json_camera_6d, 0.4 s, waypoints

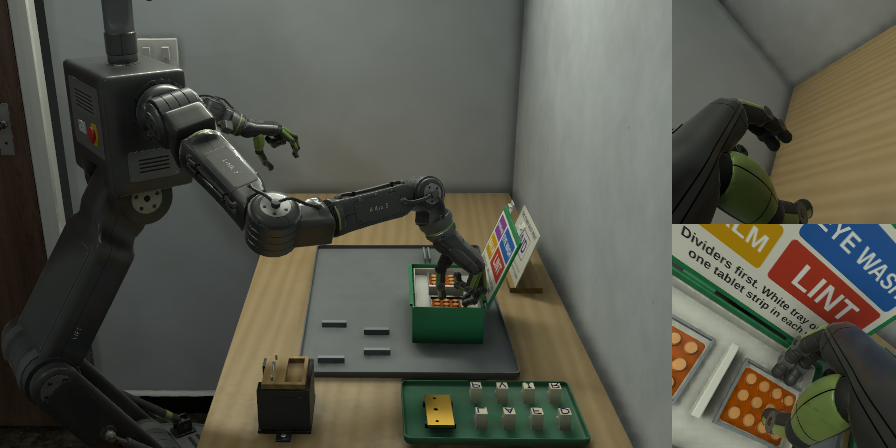R 230 139 1576, -17 92 36, 98 20 -5, 30, tips 15 25 125, 24 69 125, 6 70 126, -10 40 66, -21 39 59. L -142 -172 2159, 42 81 41, -88 48 -4, 58, tips 15 -10 124, 24 -83 125, 6 -83 125, -10 -40 66, -21 -39 60. Base. Camera 778, -2 -93 -35
{"right": {"position": [0.230, 0.139, 1.576], "rotation": [0.118, -0.345, 0.931, 0.978, 0.201, -0.050], "gripper": 0.030, "thumb": [0.015, 0.025, 0.125], "index": [0.024, 0.069, 0.125], "middle": [0.006, 0.070, 0.126], "ring": [-0.010, 0.040, 0.066], "little": [-0.021, 0.039, 0.059]}, "left": {"position": [-0.142, -0.172, 2.159], "rotation": [0.227, 0.339, -0.913, -0.877, 0.479, -0.040], "gripper": 0.058, "thumb": [0.015, -0.010, 0.124], "index": [0.024, -0.083, 0.125], "middle": [0.006, -0.083, 0.125], "ring": [-0.010, -0.040, 0.066], "little": [-0.021, -0.039, 0.060]}, "base": [0.000, 0.000, 0.000]}

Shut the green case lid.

{"right": {"position": [0.220, 0.095, 1.561], "rotation": [0.119, -0.345, 0.931, 0.979, 0.199, -0.051], "gripper": 0.030, "thumb": [0.015, 0.025, 0.125], "index": [0.024, 0.070, 0.125], "middle": [0.006, 0.070, 0.126], "ring": [-0.010, 0.040, 0.065], "little": [-0.021, 0.039, 0.059]}, "left": {"position": [-0.142, -0.172, 2.159], "rotation": [0.227, 0.337, -0.914, -0.877, 0.479, -0.041], "gripper": 0.058, "thumb": [0.015, -0.010, 0.124], "index": [0.024, -0.084, 0.125], "middle": [0.006, -0.084, 0.125], "ring": [-0.010, -0.040, 0.066], "little": [-0.021, -0.039, 0.059]}, "base": [0.000, 0.000, 0.000]}
